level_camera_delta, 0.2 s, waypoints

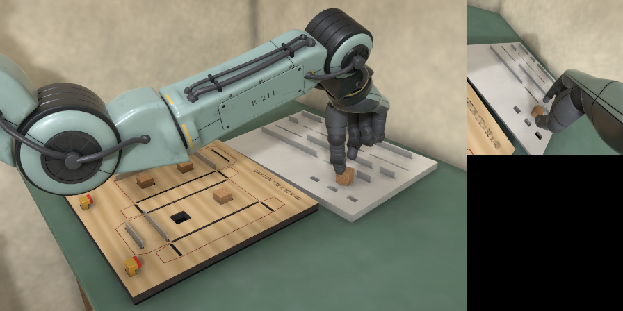R 176 383 665, 0 100 0, 58 0 82, 20, tips 19 29 148, 20 83 150, 8 52 89, -13 48 80. Base. Camera 447, -3 48 87, 100 5 0

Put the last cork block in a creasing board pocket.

R500517500500500500497t500503500i500496500m500500500r500500499 B500500500
